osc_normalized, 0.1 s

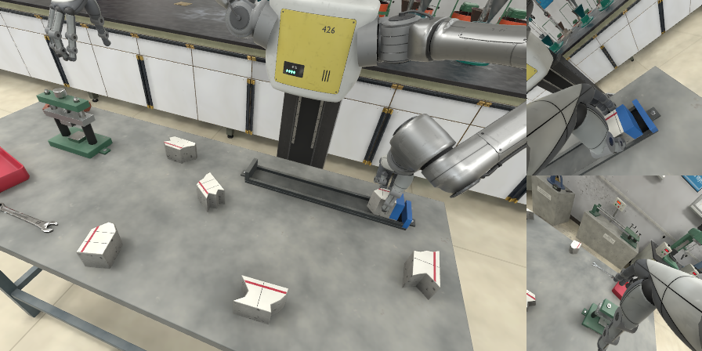R 472 -482 284, 0 0 -100, 100 0 0, 104, tips 9 -10 133, 25 112 135, 7 113 135, -11 113 131. L 438 302 54, 11 2 -99, 99 3 11, 43, tips 14 -21 134, 26 -81 135, 8 -81 135, -11 -47 60. Base. Camera 1003 157 520, -72 -22 -65, -35 93 7

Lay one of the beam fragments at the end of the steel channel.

[0.000, 0.000, 0.000, 0.000, 0.000, 0.000, -1.00, 0.000, 0.000, 0.000, 0.000, 0.000, 0.000, 0.000, 0.000, 0.000, 0.000, 0.000, 0.000, 0.002, 0.004, -0.008, -0.007, 0.012, -0.014, 0.45, 0.000, 0.000, 0.000, 0.000, 0.000, 0.000, 0.000, 0.000, 0.000, 0.000, 0.000, 0.000, 0.000, 0.000, 0.000]
